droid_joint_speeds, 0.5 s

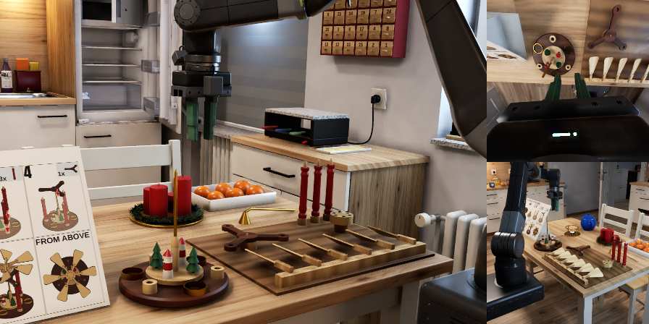R joints -43 40 59 0 81 35, 533 351 291, 0 0 -100, 13 -99 0, 27. Torso joints 425. Base. Camera -440 918 449, 81 -56 -18, -56 -83 3

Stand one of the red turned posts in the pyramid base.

[0.40, -0.08, 0.14, 0.01, -0.07, -0.72, 0.73, 0.000, 0.000, 0.000, 0.000]
